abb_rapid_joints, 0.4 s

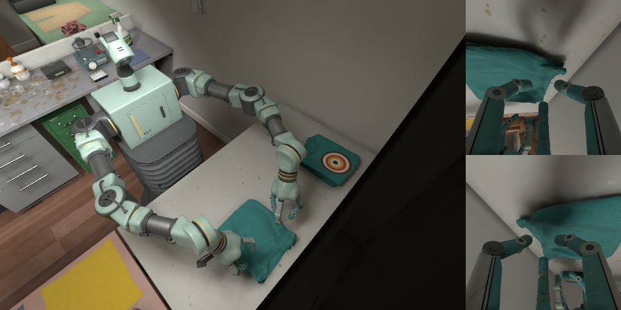R joints 91 16 -81 46 -111 86 53, 727 -89 103, 28 36 -89, -67 73 8, 42, tips 0 -29 147, 25 15 147, -25 15 147. L joints 98 16 -100 46 -89 77 52, 727 95 107, 28 -37 -89, 68 72 -8, 42, tips 0 29 147, 25 -15 147, -25 -14 147. Torso joints 243. Base. Camera 896 -237 901, -48 39 -78, 69 72 -6
T_ROB_R: MoveAbsJ [91.5,15.6,-80.7,46.1,-110.7,85.8,52.9], vmax, fine, tool0;
T_ROB_R: g_MoveTo 42.0;
T_ROB_R: Set_thumb [0.0,-29.2,146.7];
T_ROB_R: Set_index [25.0,14.6,146.8];
T_ROB_R: Set_middle [-24.8,14.5,147.1];
T_ROB_L: MoveAbsJ [98.1,16.2,-99.5,45.6,-89.3,76.6,52.4], vmax, fine, tool0;
T_ROB_L: g_MoveTo 41.8;
T_ROB_L: Set_thumb [0.0,28.9,146.8];
T_ROB_L: Set_index [25.4,-14.6,146.9];
T_ROB_L: Set_middle [-24.7,-14.3,147.1];
Set_torso [242.6];
Set_base [0.0,0.0,0.0];

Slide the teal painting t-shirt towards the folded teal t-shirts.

T_ROB_R: MoveAbsJ [95.0,19.1,-85.2,59.1,-113.0,90.3,49.2], vmax, fine, tool0;
T_ROB_R: g_MoveTo 45.6;
T_ROB_R: Set_thumb [0.0,-30.4,146.7];
T_ROB_R: Set_index [26.5,15.1,146.8];
T_ROB_R: Set_middle [-26.9,15.8,147.1];
T_ROB_L: MoveAbsJ [102.9,19.4,-103.2,59.4,-93.4,78.2,50.8], vmax, fine, tool0;
T_ROB_L: g_MoveTo 45.5;
T_ROB_L: Set_thumb [0.0,30.8,146.8];
T_ROB_L: Set_index [27.1,-15.8,146.9];
T_ROB_L: Set_middle [-26.7,-15.7,147.1];
